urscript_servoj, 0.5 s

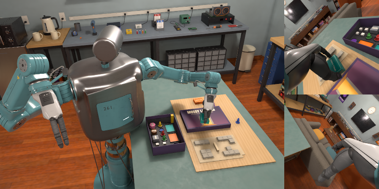R joints 114 45 -50 92 76 -115 38, 489 -287 474, 0 0 -100, 100 0 0, 96, tips 15 -12 123, 21 106 124, 4 106 125. L joints -13 56 40 115 86 -88 -26, 349 441 126, -10 -4 -99, -83 55 6, 41, tips 15 -9 124, 15 -84 125, 6 -45 63. Torso joints 307. Base. Camera 1099 -266 958, -76 34 -56, 44 89 -6
servoj([1.9930, 0.7901, -0.8768, 1.6033, 1.3188, -2.0051, 0.6709]) # right
rq_move(0) # right
set_thumb([0.015, -0.012, 0.123]) # right
set_index([0.021, 0.106, 0.124]) # right
set_middle([0.004, 0.106, 0.125]) # right
servoj([-0.2344, 0.9798, 0.7019, 2.0107, 1.5073, -1.5360, -0.4455]) # left
rq_move(146) # left
set_thumb([0.015, -0.009, 0.124]) # left
set_index([0.015, -0.084, 0.125]) # left
set_middle([0.006, -0.045, 0.063]) # left
set_torso([0.307])
set_base([0.000, 0.000, 0.0000])

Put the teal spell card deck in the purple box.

servoj([1.9969, 0.7893, -0.8746, 1.6128, 1.3227, -2.0116, 0.6802]) # right
servoj([-0.2388, 0.9733, 0.7130, 2.0086, 1.5115, -1.5412, -0.4529]) # left
rq_move(187) # left
set_thumb([0.016, -0.024, 0.123]) # left
set_index([0.016, -0.069, 0.124]) # left
set_base([-0.033, 0.015, 0.0691])
